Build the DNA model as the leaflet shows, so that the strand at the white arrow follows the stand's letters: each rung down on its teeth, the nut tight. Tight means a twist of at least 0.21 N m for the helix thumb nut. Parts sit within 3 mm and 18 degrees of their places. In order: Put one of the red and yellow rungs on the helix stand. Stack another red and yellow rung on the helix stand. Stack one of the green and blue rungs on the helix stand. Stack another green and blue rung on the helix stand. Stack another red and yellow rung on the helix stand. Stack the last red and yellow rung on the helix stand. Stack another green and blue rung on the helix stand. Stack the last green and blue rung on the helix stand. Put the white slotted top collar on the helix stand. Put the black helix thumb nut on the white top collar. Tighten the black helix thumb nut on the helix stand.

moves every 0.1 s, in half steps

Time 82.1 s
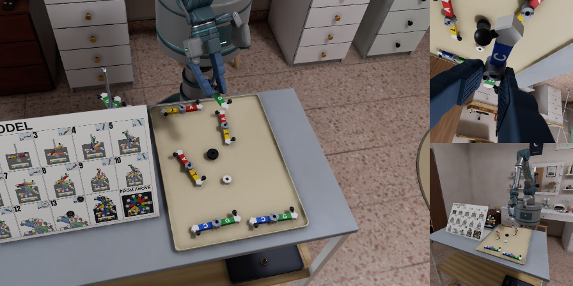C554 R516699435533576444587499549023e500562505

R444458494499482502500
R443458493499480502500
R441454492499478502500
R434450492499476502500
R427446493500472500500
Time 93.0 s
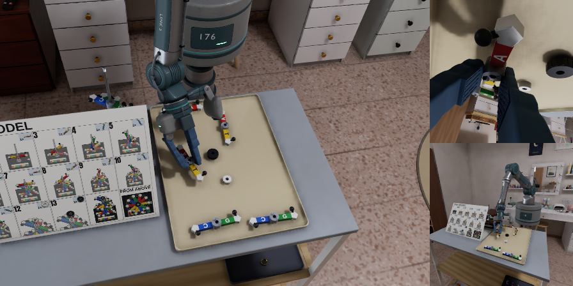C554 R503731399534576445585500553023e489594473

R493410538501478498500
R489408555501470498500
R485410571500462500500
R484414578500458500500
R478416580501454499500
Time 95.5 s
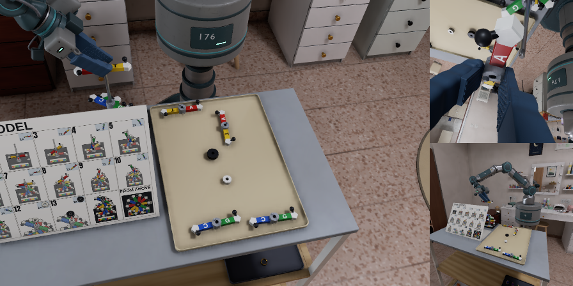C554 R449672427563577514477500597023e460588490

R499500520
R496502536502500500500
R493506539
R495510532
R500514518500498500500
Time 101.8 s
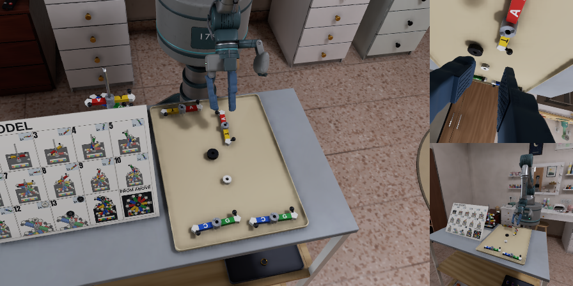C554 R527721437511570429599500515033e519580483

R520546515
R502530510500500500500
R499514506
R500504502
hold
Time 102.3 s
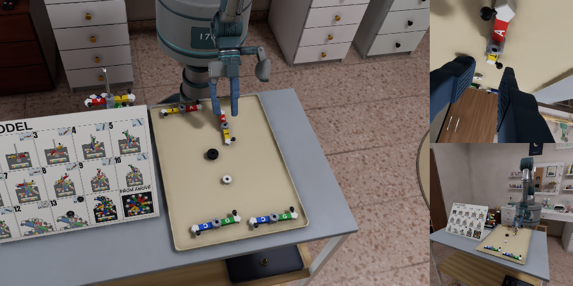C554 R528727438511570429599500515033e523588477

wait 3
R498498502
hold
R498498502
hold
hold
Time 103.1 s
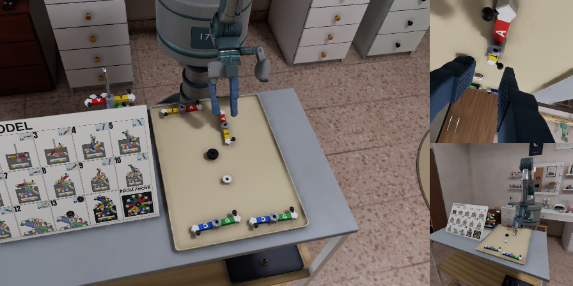C554 R528727438511570429599500515033e523588477

R499512494498500500500
R498526486
R499536482
R498536488498498500500
R499530494
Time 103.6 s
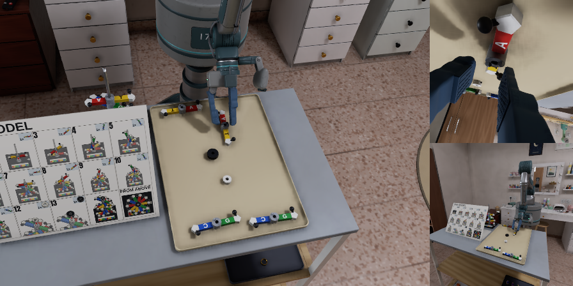C554 R528735435511569428599500515033e523596472

R500522500
R500512502
hold
R500498502
R500496502500500500467
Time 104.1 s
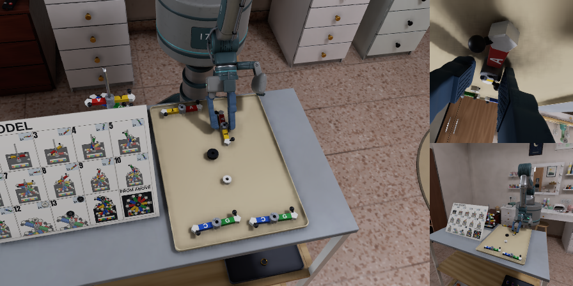C554 R528738434512568428599500515033e523600469

hold
hold
hold
hold
hold
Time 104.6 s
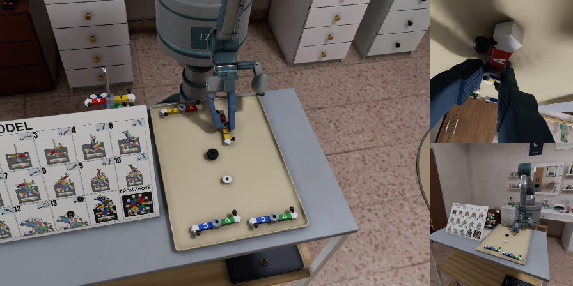C554 R528738434512569428599500515023e523600469

R500480502
R498460502
R492438501500502500500
R482424499500504500500
R462416500500510500500
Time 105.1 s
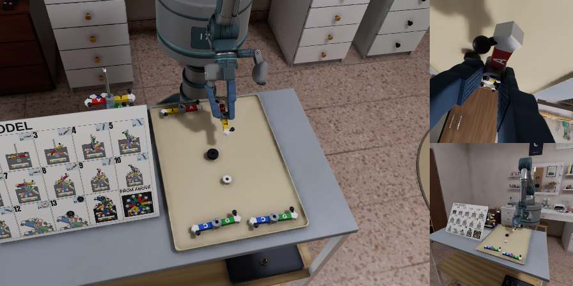C554 R525724434510569428599499513023e520587477

R440416497500516500500
R424422497500522502500
R416428497500528502500
R414430496500532502500
R414430497500532500500
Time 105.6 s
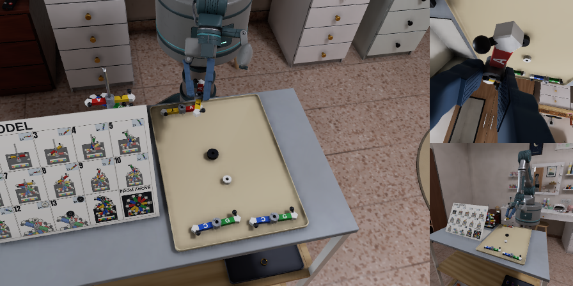C554 R506706433495569427600500493023e509568496

R412430498500534500500
R411430497500536502500
R412430497500536502500
R413430498500536502500
R413430499501536502500
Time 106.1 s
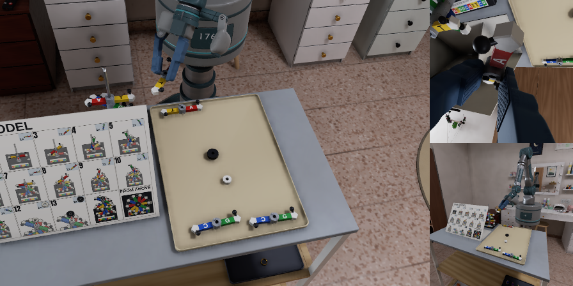C554 R480686432471569434592500460023e503556515

R413430498501534502500
R412434497501530502500
R409438495498528501500
R402450497498526501500
R398466497501522502500
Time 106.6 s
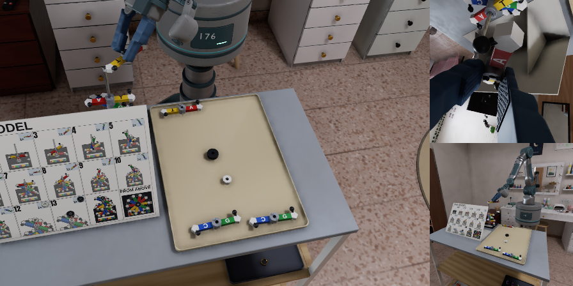C554 R455671431456569443578499438023e500552526

R408484497
R423496498500506503500
R446502501
R466504503
R480502501
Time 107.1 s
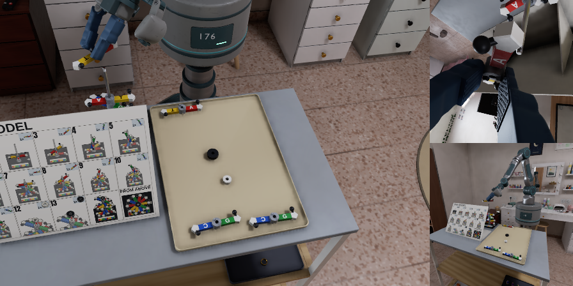C554 R440671431453569445576500435023e494554524

R488500502500500500500
R494500502
R497500503
hold
R500498503
hold
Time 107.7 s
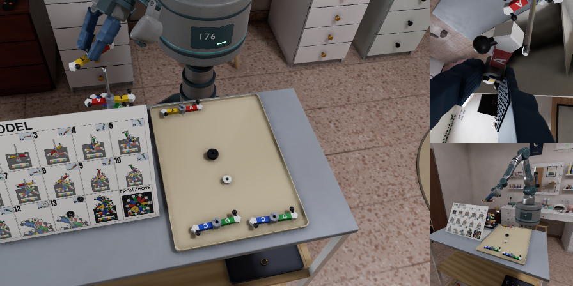C554 R437671430453569445576500435023e493554523

hold
hold
hold
R504496505
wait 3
R518500493
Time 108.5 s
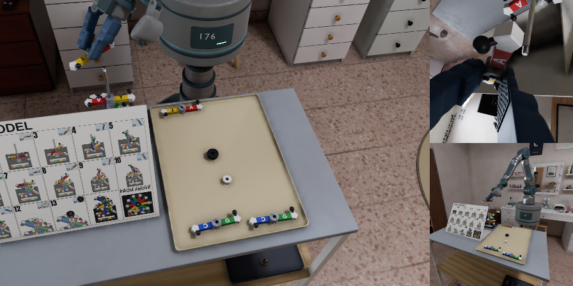C554 R438671431453569445576500435023e493554523

R531502484
R534506482
R527510485499498498500
R516514491
R507516499
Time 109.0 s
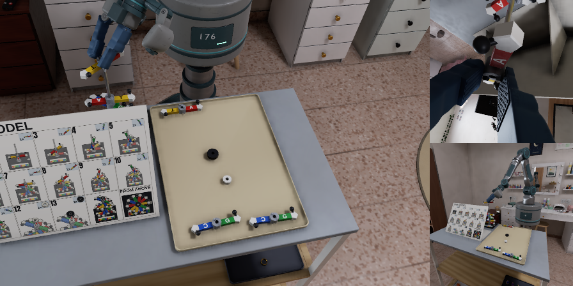C554 R444674426454569445576499435023e494555519

R503522503
R501532504
R501554504
R501572502
R503574500
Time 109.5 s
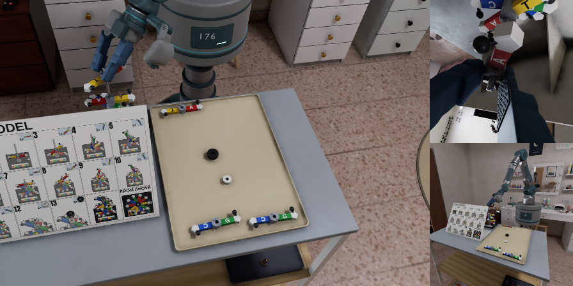C554 R444687426454569445576499435023e491561509

R503566503
R501552502
R501540502
R503524503
R501514502
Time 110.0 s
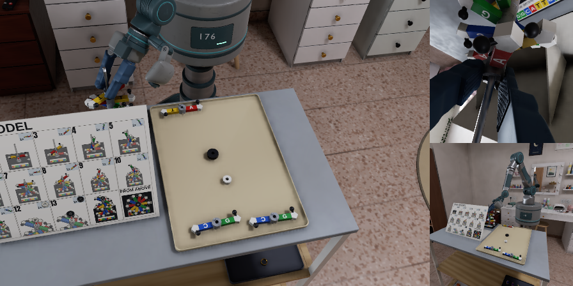C554 R444700426454569445576499435023e487568498

R501506502
R501500502
hold
hold
R501498502500500500510
hold
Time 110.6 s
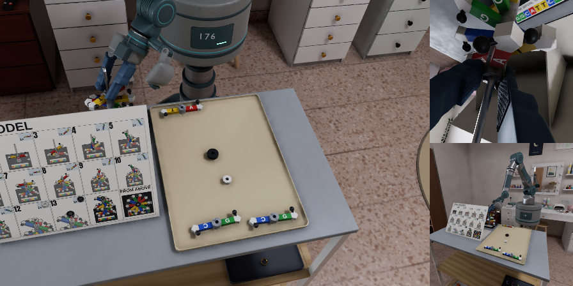C554 R444701426454569445576499435023e487569497

hold
hold
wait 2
R504496502
R508494501
R515486508
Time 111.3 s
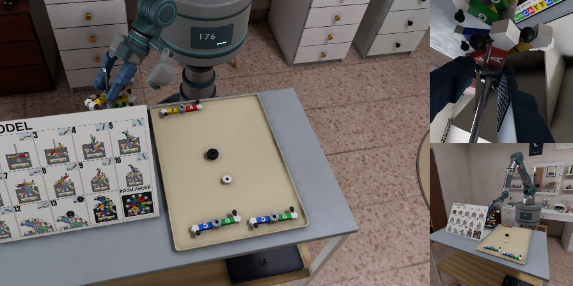C554 R445701426454569445576499435033e487569497

R520478520
R524470532
R528462536
R535448541
R539434543
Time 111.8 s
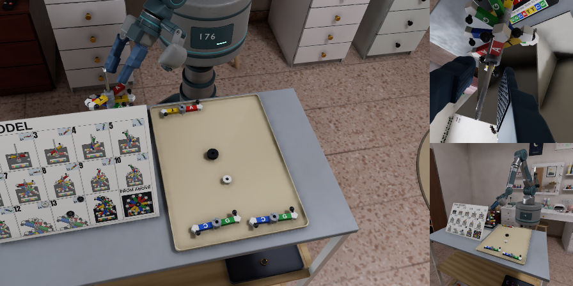C554 R453691435454569445576499435033e493561507

R529418525
R511410501501500502500
R488412476
R471420465
R458430462
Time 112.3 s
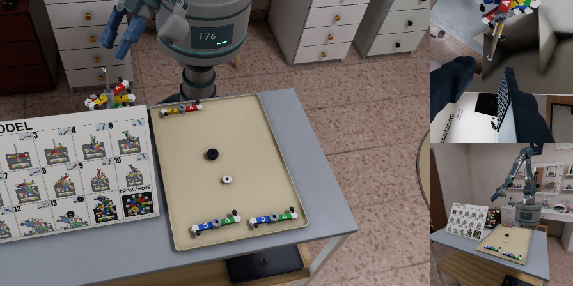C554 R452671432453569445576500435033e499552526

R458438465
R468452474
R483464486
R493480495
hold
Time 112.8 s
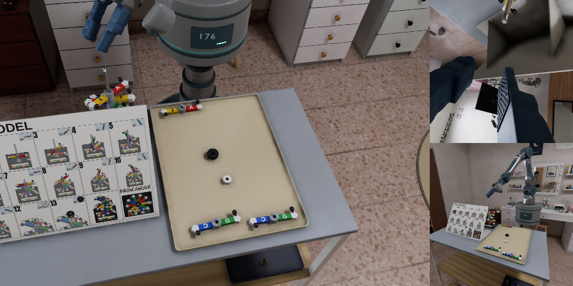C554 R445660426454569445576500435033e498552529

R501496502
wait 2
B501501500
B506508500
B515520499
B523531499
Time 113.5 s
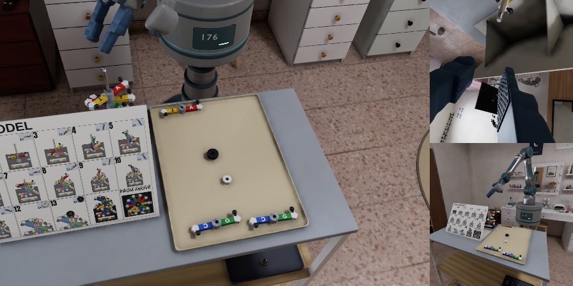C554 R447660425454569445576500435033e502552527

B526535499
B524532499
B517522499
hold
hold
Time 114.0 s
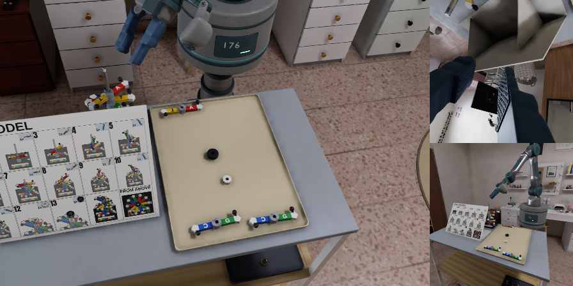C554 R465660417453569445576500435033e517552520

R494498505
hold
hold
hold
hold
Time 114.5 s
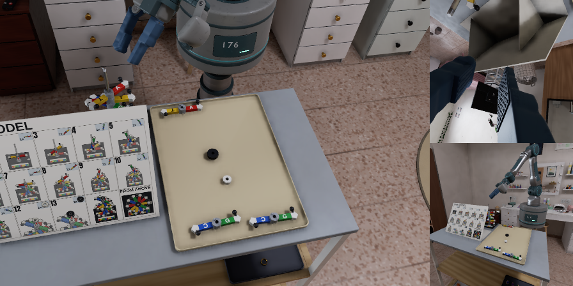C554 R464660417453569445576500435033e517552520

R508502509
R517512514
R525526524500502500500
R530544532502504499500
R538560541502512499500
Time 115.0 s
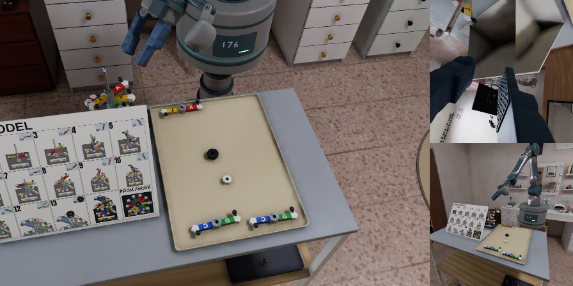C554 R467664421453569446575500434033e518552519

R546572547502520499500
R550578549503526497500
R549578550504530496500
R549578550504532496500
R550578553504534495500
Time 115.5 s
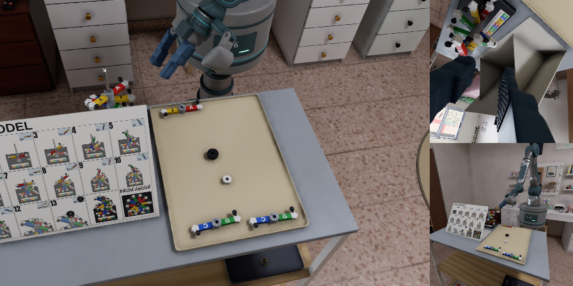C554 R481687434443572461557500418033e522557505

R551580553502534494500
R548580553503534495500
R545582553503532495500
R541584546502528495500
R523588534501520496500
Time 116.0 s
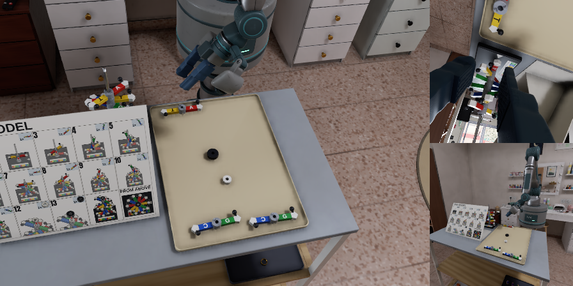C554 R493709447437575480530500404033e532569485

R507588523501514496500
R496570513
R492546506501502498500
R493524502
R496512501
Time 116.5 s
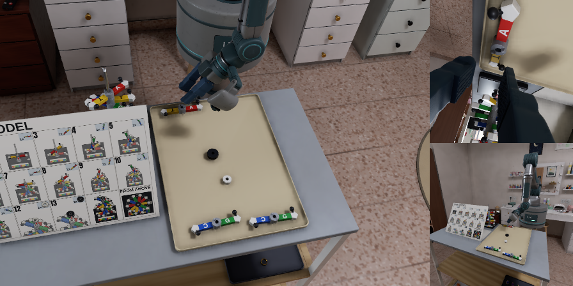C554 R493726450437576485523500403033e533583471

hold
R500500500
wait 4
R500498502
hold
hold
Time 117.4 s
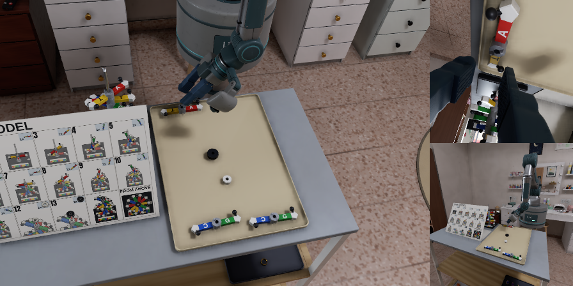C554 R493727449437576485523500403033e533583471

R500498502
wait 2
R492512500
R484526498
R482534498500498500500
R486534499
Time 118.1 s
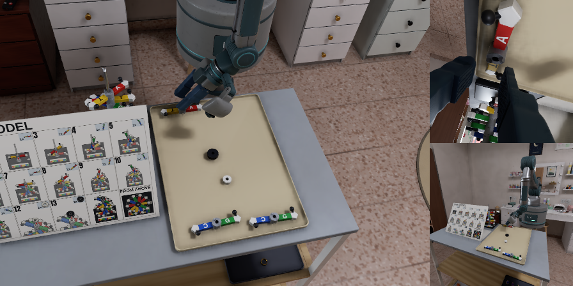C554 R490733449437577485524500403033e531588467

R492530500
R498524501
R499514504
hold
hold
R499500502498500499468
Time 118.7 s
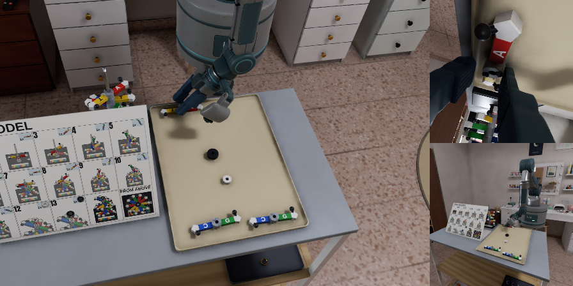C554 R489737449437576485524500403032e530593463

hold
hold
hold
hold
hold
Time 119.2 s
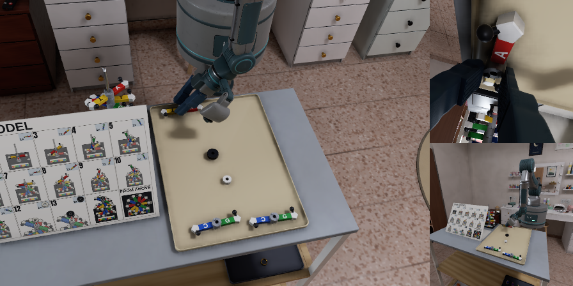C554 R489738449437576484524500403023e530593463

R500480502
R500460502
R496442501500498500500
R491428496500492502500
R480414489499480502500
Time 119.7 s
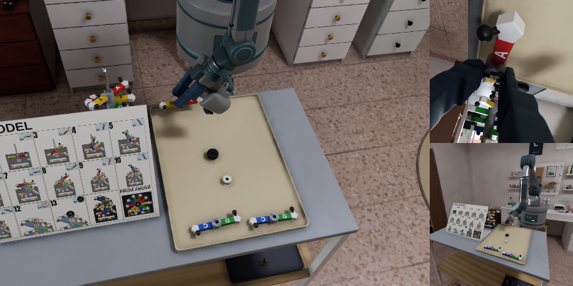C554 R488726448438576482527499404023e528583471

R469404485500466500500
R458402481500456500500
R450406479500450500500
R454416475498448499500
R463424475497450498500
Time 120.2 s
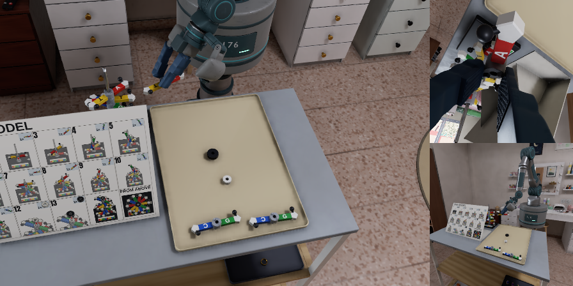C554 R477702442450576459563499422023e515562497

R474434478497456497500
R479442482499460499500
R482450486499466499500
R485458491499472498500
R485464496500476500500
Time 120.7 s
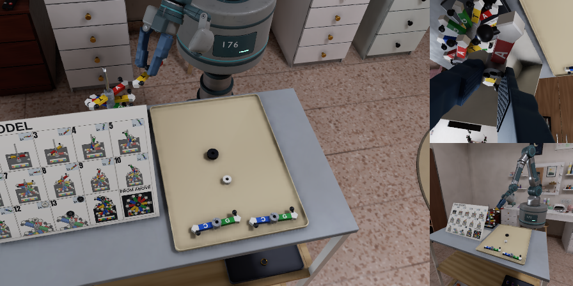C554 R471689438468577444585497447023e510554515

R483468499501478502500
R481468499501482502500
R479468497501484502500
R477468498502484504500
R473468494500486504500
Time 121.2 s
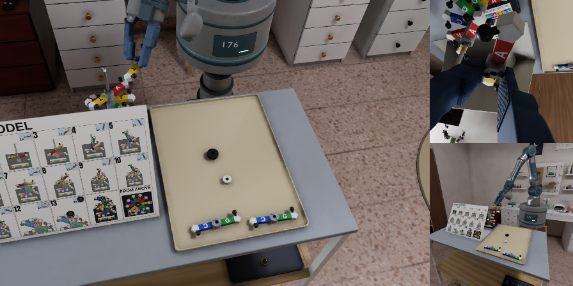C554 R464680436478577440593499464023e509552521

R476468492500486504500
R476468492497486503500
R478468490499484503500
R476470488498482501500
R468472485500480500500
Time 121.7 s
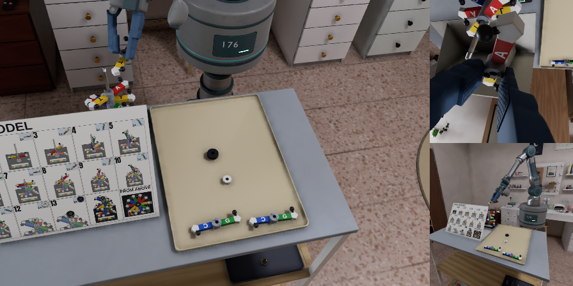C554 R457672433485575436598501478023e507552524

R456478485502478498500
R445486485502482498500
R439494484502490500500
R450498485
R467500491500498502500
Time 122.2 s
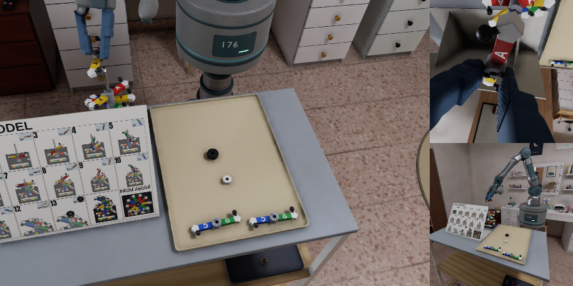C554 R443669428494577436600500491023e497556519

R484500495
R490500499
R494500500
R496498500
R498498502
